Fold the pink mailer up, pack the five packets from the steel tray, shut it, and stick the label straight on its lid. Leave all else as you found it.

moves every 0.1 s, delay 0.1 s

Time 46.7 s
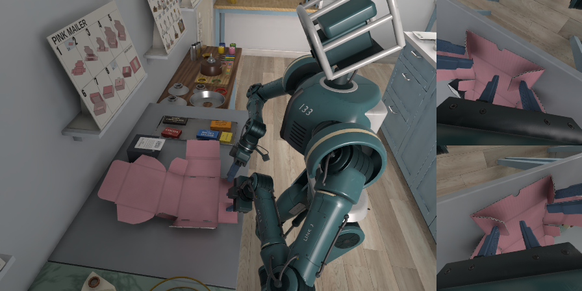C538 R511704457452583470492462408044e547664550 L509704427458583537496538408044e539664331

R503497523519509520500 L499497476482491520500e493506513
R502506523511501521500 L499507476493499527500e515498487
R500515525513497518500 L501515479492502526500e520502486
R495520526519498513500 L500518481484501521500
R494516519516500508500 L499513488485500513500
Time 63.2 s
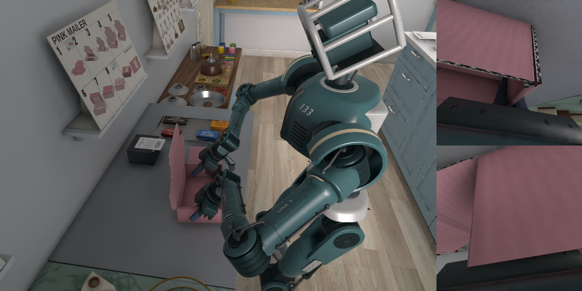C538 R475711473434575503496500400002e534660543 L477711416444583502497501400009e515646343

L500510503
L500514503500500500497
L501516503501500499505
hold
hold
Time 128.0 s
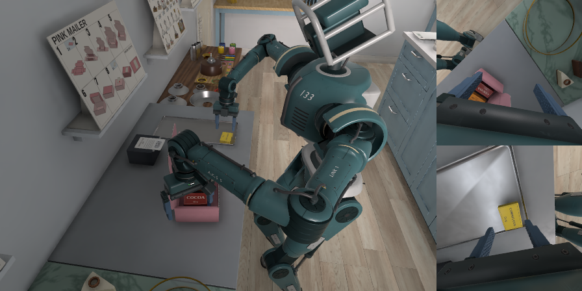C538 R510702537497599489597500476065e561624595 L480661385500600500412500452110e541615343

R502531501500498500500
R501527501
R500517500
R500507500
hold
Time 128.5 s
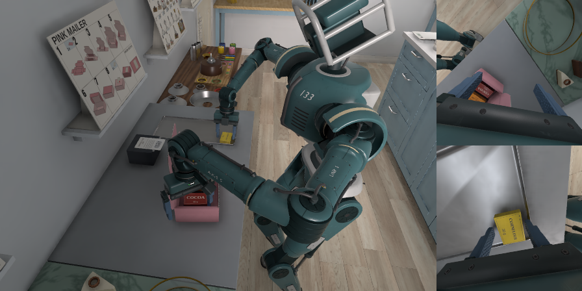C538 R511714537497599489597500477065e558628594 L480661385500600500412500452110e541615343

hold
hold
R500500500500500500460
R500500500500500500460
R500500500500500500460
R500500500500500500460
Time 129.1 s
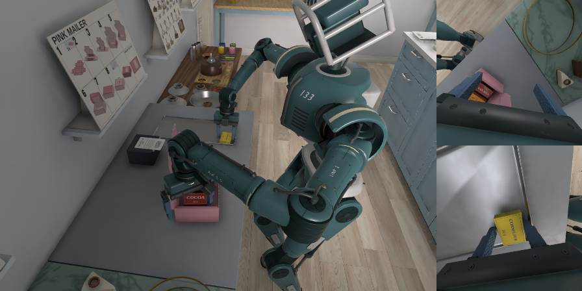C538 R511715537497599489597500477053e558628594 L480661385500600500412500452110e541615343

R500500500500500500490
R500500500500500500490
R500493500500500500490
R501479500500500500490
R502465499
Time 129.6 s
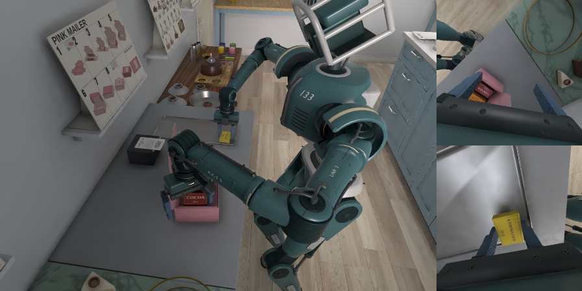C538 R511712537497599489597500477048e558628594 L480661385500600500412500452110e541615343

R501456499
R498452497
R495452493500501499500
R492462487500508499500
R489478481500518500500
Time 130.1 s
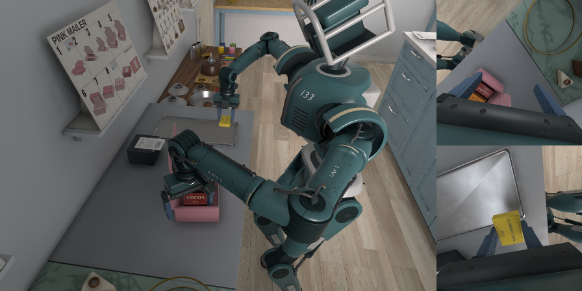C538 R510688535497599490597500475048e563621595 L480661385500600500412500452110e541615343

R486492476500525500500e472511492
R484499472500527500500e466514488
R482501469500527500500e461515483
R483503468500527500500
R485503467500527500500
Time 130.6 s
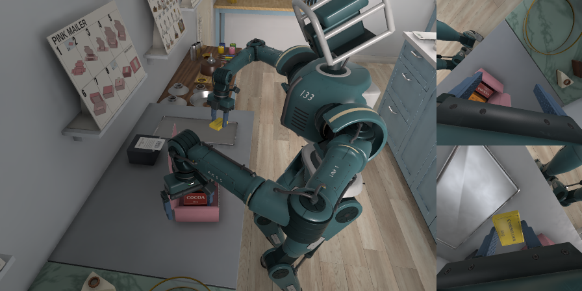C538 R501684520493599492575500433048e547628590 L480661385500600500412500452110e541615343

R488503465500527500500
R492502461500527501500
R496502458500527501500
R497502457500527500500
R497502457499527500500e468511460
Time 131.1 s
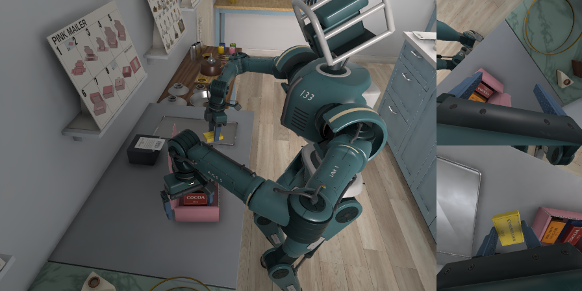C538 R496686499490599497532501405048e526637574 L480661385500600500412500452110e541615343

R495502456499524500500
R492503455500517500500
R487506454500510500500
R482508454
R479508454499501501500
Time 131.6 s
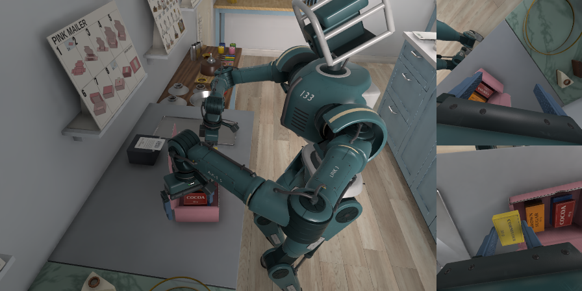C538 R491688474490600501499501400048e510643550 L480661385500600500412500452110e541615343

R477508453
R482507464
R491503484
hold
hold
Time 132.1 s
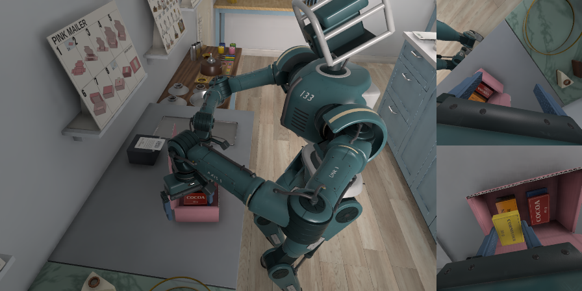C538 R483691457489599500499500400048e504644530 L480661385500600500412500452110e541615343

R500500500
R498512499
R495533497e504511496
R494540497e505513495
R497530499500500500500
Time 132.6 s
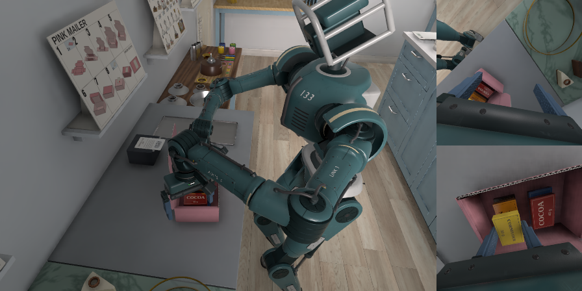C538 R481701456490599500499500400048e505647530 L480661385500600500412500452110e541615343

R500516500
hold
R500501500
hold
hold
R500500500500500500514 L490497510500507500500
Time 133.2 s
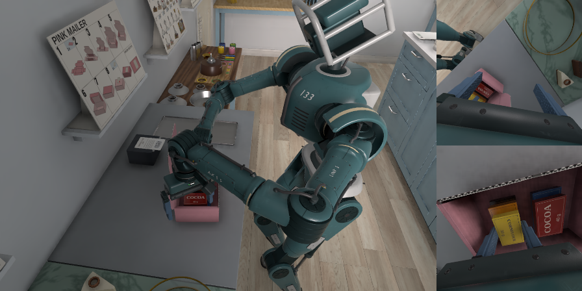C538 R481707456489599500499500400048e507650529 L480661385500600500412500452110e541615343

R500499500 L480493521500514500500
L476492526500516500500
R500499500 L477492525500517500500
L477493524500517500500
R502499500500500501500 L477493525500516500500
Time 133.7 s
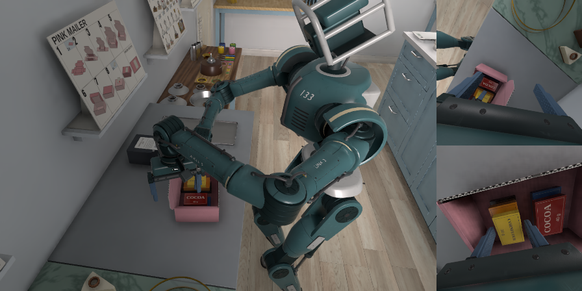C538 R481706456489599500499500400062e507650529 L470657396500600501403501477110e531614352

R508498500500500507500 L478494526500516501500
R516497501500499513500 L479495527500515501500
R519496501500499516500 L482500533500509501500
R519495501500499517500 L484506541499503502500e483499532
R519495500500499517500 L485511544499500503500e485498533
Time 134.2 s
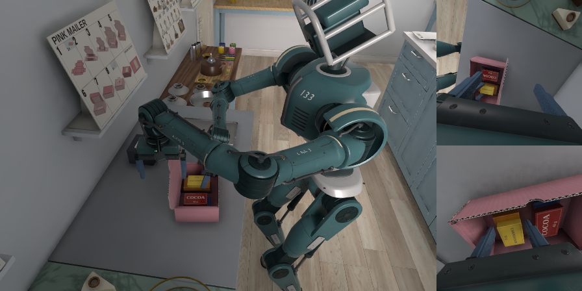C538 R487705456469595500500500400062e508651531 L459656413500600500400500501110e520612368

R518496500500499515500e500502497 L484512541500499503500
R511498500500500509500 L476517531
R503499499500500503500 L470521520501500502500
R500501500 L479518509500500504500
L490510502500500507500
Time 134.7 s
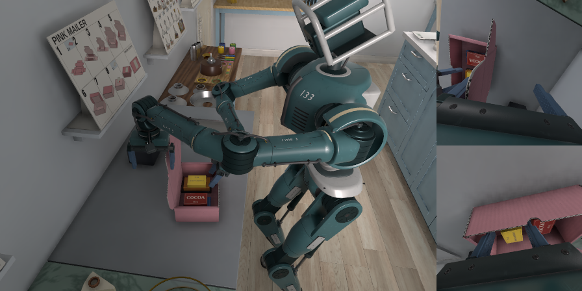C538 R493703456453588500501500400062e508652531 L447665430496600500400496500110e512614389

L495507499500500509500
L498507498500500509500
L509511499500500508500
L519516498500500508500
L523525498499501507500
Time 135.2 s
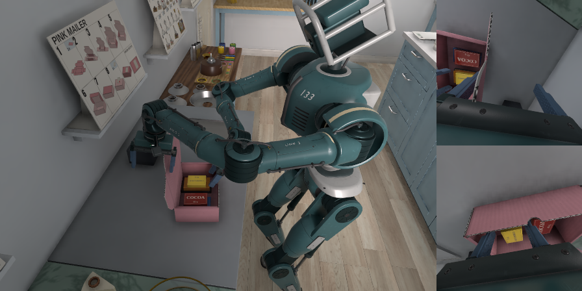C538 R494703456453588500501500400062e508652531 L448666431481598501402481500110e513616383

R500497500 L520536497499500507500
R506480502 L513538498499500510500
R513463507500499500500 L508531498499500512500
R507464523499495503500 L503527498500500515500
R495476539499491505500e504479550 L497524499500500516500
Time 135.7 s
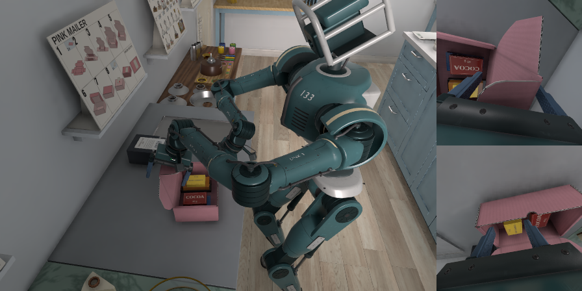C538 R497693459452588498503500400062e507649532 L456680430465594500406465500110e518622371

R489483547499489506500e513477562 L489521499500500517500
R488485549499489505500e523477565 L485516500500501517500
R488486549500490504500e531477565 L492514499499500510500
R486487547500490503500e538475561 L499509498499500501500
R482487543499490505500 L514498498499500489500
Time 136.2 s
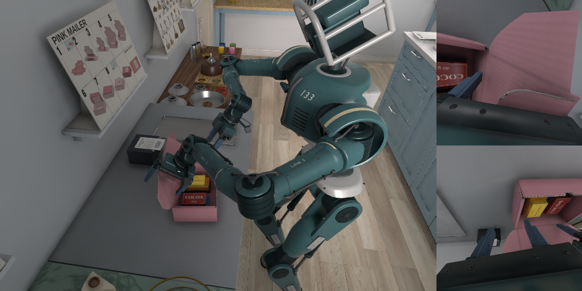C538 R492683485445583487523500403062e517637564 L451687430443582501418443500110e521629367

R476488536497491509500 L528490497499499479500
R465490523495493514500 L530482495499499476500
R456494511493496518500 L526478492499500475500e497482503
R452495505492497518500 L519476486500500475500e498482502
R452494504493496517500 L513472480500500477500
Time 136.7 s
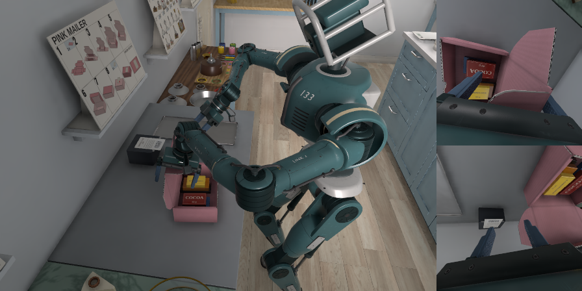C538 R474678499430566472536499407062e536631584 L464679428478598500402478500110e520622367

R452494504493496517500 L507469470500500484500
R452494504492496517500 L502470460500499491500
R452494503492496516500e495511494 L496475456503496498500
R455495503493496515500 L492480458506491503500
R473497502496498510500 L488484459508486507500
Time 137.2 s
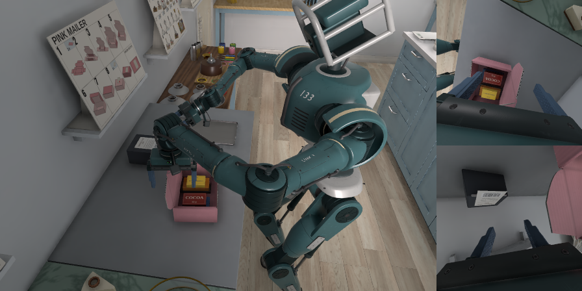C538 R447674502416537459544500410062e537635584 L465664408496600503400496496110e524615361

R492501500498500503500 L485488462510483510500
L484491464511481512500
L484495468512481512500e524505477
L485500479514484512500e523507480
L487506489517487512500
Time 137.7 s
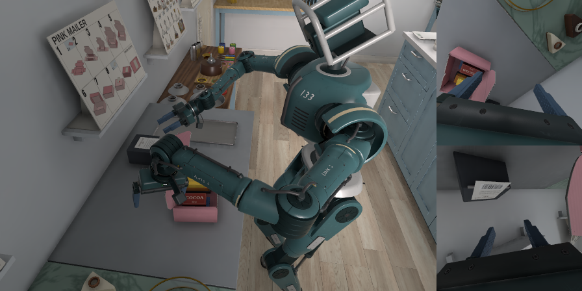C538 R443674502415531458544500410062e536638582 L457659389473594519410482461110e536617346

L488510494518488512500
L487511496519488512500
L487512497519488512500
L487513497518488513500
L487513497518488513500
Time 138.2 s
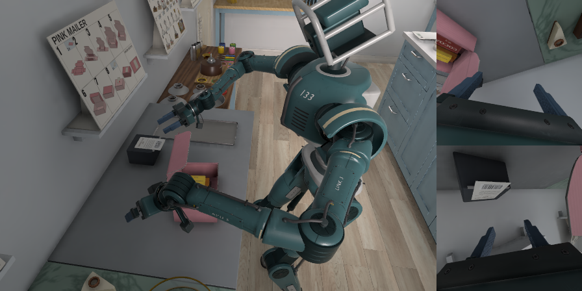C538 R443674502415531458544500410062e536639582 L450665385446575539427481435110e548626338

L487512497519488512500
L486512497519488512500
L486512497518487513500e509515499
L486512497518487513500
L488511497518489512500
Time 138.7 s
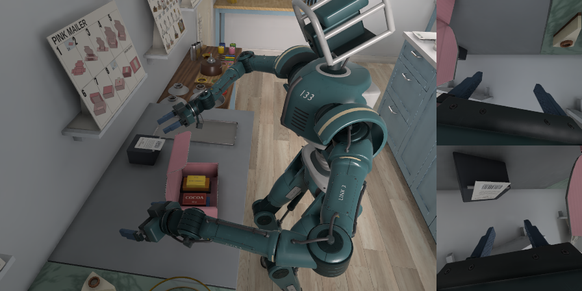C538 R443674502415531458544500410062e536639582 L442671384422544544448493415110e555635336

L493507497511493507500
hold
hold
hold
hold
hold
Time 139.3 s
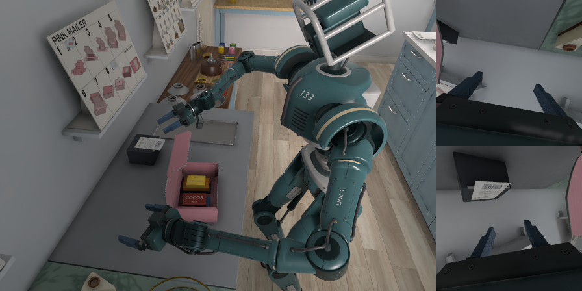C538 R443674502415531458544500410062e536639582 L440674382415531542456500410110e556642338

L499500500
hold
hold
L500500500
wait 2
R500500495500500500492 L500500510500501500460
R500500490500501500500 L500500520500501500460
R499500489 L499501521500501500460
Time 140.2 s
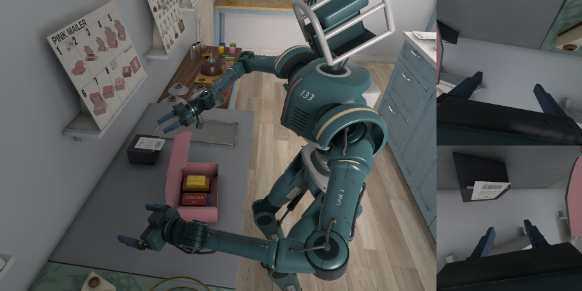C538 R443674502415531458544500410062e536639581 L440674384415531543455500411106e556642338

R499500490500501500500 L500500519500501500460e493499503
R500500490500502500500 L501500520500501500466e498515506
R501501489 L500501522
R506500490500501500500 L505500520
R520497494 L519497510
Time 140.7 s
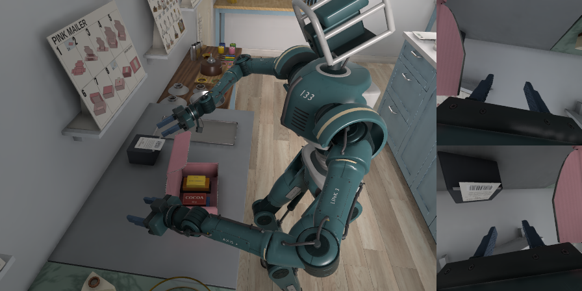C538 R443674495414531460542500409054e532641578 L440674396416531545453500412061e552644341

R532495497500503500500 L531495502500498500500
R534498501500508500500e508504504 L533498498500494500500
R532501500500512500500e503508500 L530500498500490500500
R530501492500511500500 L529501504500488501500
R528500482500507500500 L529499513501490501500
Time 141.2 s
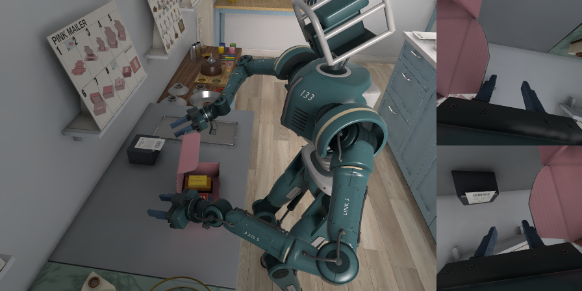C538 R457673495410531470531500405053e535643580 L454673398413532537461500408053e567656340

R521499473499498500500 L522498523501498500500
R510500473499490499500 L513499526501507499500
R502501478499482498500 L505501525501516498500
R499501484499479497500 L501502519500520497500
R498501489500483497500 L500502511500517497500
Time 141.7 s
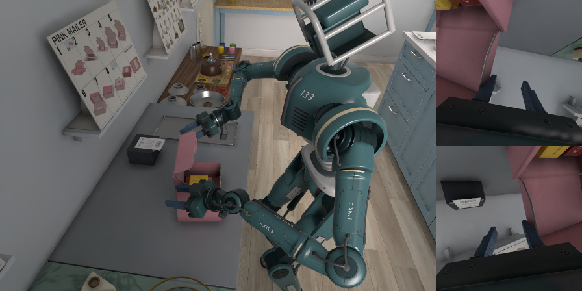C538 R466673483414532462540499408053e533647577 L464673408415532541457501410053e571660341

R499501492500487498500 L500502508501512498500
R499501493499490499500 L500502509501510498500
R499501493499491499500 L501503510500510498500
R499501493500491498500 L501502508500510498500
R499501493500490498500 L500503506500509498500
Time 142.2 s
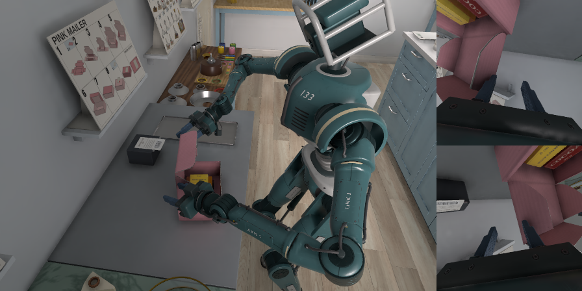C538 R465673479427534442561497421053e534641580 L464673411427534560438503422053e563643335

R499501494499490500500 L499502507500509499500
R500501494499490500500 L499502509500510500500e494512506
R500501494499490500500 L499502509500511500500
R498501494499490500500 L500502509500511500500
R498501492499485500500 L500503511501515500500
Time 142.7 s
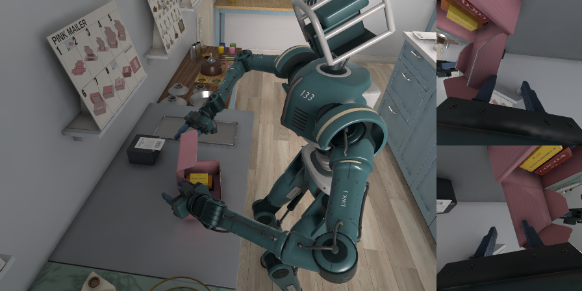C538 R465674477439534429575495434053e533637581 L463673413439535571426504433053e560643337

R497501489499479500500 L499503512501521500500
R497501490499477500500 L498502512502524500500
R498502491500477501500e477477482 L499502512502524500500
R500502492500476503500e479487480 L501501511501523502500
R502502493501476504500e480491479 L502502510500523504500
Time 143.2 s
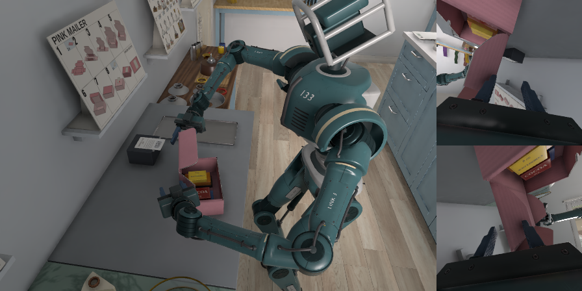C538 R464674472469532410594495466054e523624575 L462674418469533589407506465053e550651345

R504502494502479507500 L503502509499523505500
R506504494503482510500 L504503509499523505500
R510504496505487515500 L508504507497518510500
R514505498507492519500 L512506505495512516500
R516506499507496522500 L516506502495507519500
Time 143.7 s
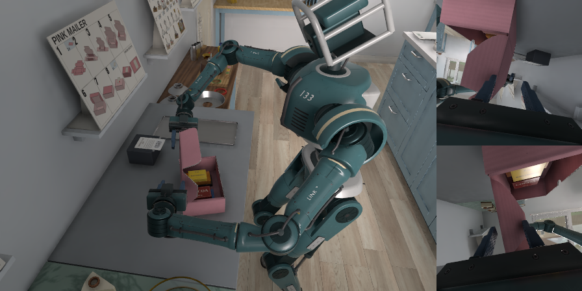C538 R467675469498535406599513503054e516621567 L464675422503533594400495505054e536652357

R516508500507498523500 L516507501495504521500
R515509501507499523500 L516509500494503522500e522501482
R515510501507500523500 L515510500494501522500e524500482
R515512501506500523500 L515511499495500522500e526503483
R514514501506499523500 L514512498495500522500e526504485
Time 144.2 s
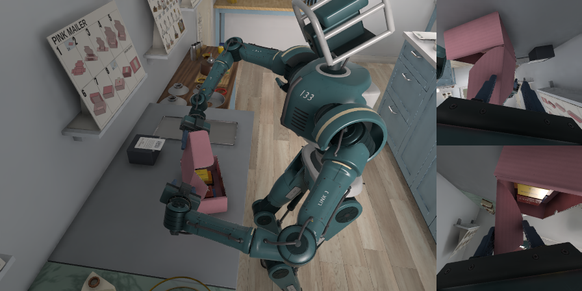C538 R476680469484545412585552512054e521620573 L472678422495543590411458515054e546653349

R513517502506498522500 L512514498495501522500e525504488
R513519501505498522500 L512515498495501523500
R513522501505498523500 L512518497495502522500
R512523501504498522500 L511518496496503521500
R506515501502499515500 L510505484498502514500
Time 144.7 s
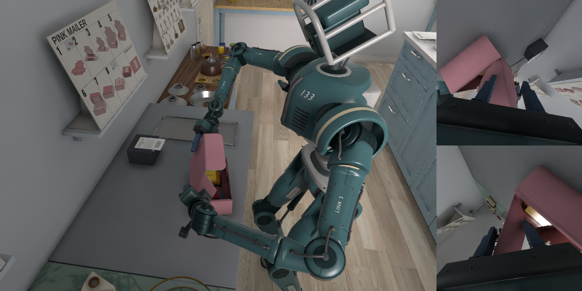C538 R482687471467543416553582521055e528629578 L479685420477546586437426523053e560655342

R503507500501500506500 L512490470499501506500
L508487474
hold
hold
L499500500
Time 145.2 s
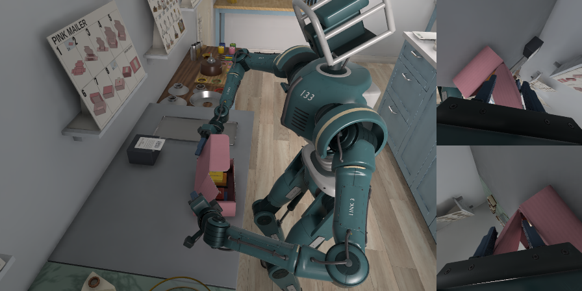C538 R484690471462540417542588523055e531635579 L484683410473545585448419526054e568652338

R500501501 L500500499500500499500
R498497513 L499498500502499494500
R495490530 L497496501503498488500
R494484535499500499500 L497495503503499485500e487497502
R497483531498500495500 L496495502504499485500e486497503
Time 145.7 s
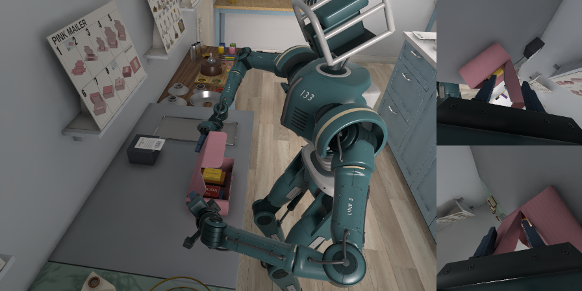C538 R483689477462541417542588523055e536634583 L483682410476545586440424523054e566652338

R499486519496501488500 L496495501504498485500
R499489508494502481500 L496495502504498484500
R499492503494502477500 L496495502504499484500
R500492501494502477500 L496495501504499485500
R501492501493502477500 L496495501503498485500
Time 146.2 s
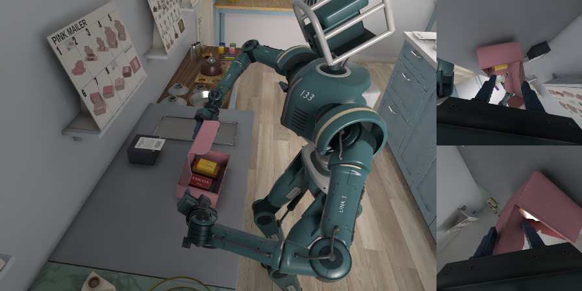C538 R482682487471543414565574516054e541627587 L481679412487544589419443516054e559652340

R501492501493502476500 L496494502503498485500
R500492501493502476500 L496494502504499485500
R500492500493502476500 L496495501504499485500
R500492500493502476500 L497495502504498485500
R500491501494502477500 L497495502504498485500
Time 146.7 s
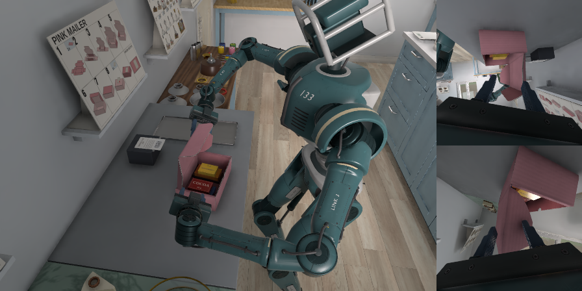C538 R483678488487540409592539504054e538625586 L479676412497540592406468510054e553652344

R500494501496501485500 L498497501502499490500
hold
L500500500500500499500
Le499497499
hold
